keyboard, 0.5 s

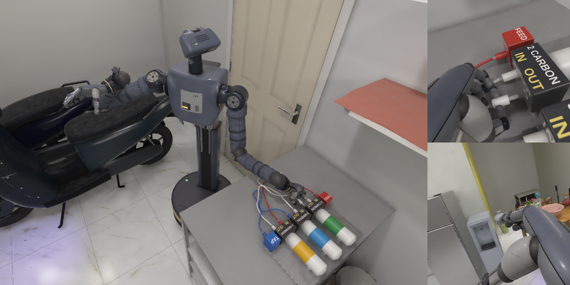R -537 559 821, -16 43 -89, -94 -35 -1, 96, tips 15 -12 123, 21 106 124, 4 106 125, -13 107 122, -28 104 102. L 443 1035 690, 26 91 -32, -78 1 -62, 3, tips 18 -34 106, 19 -59 108, 7 -45 63, -10 -43 57, -22 -42 51. Camera 1058, 1 67 74, 100 -1 0

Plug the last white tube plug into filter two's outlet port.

L> d3 s6 x3
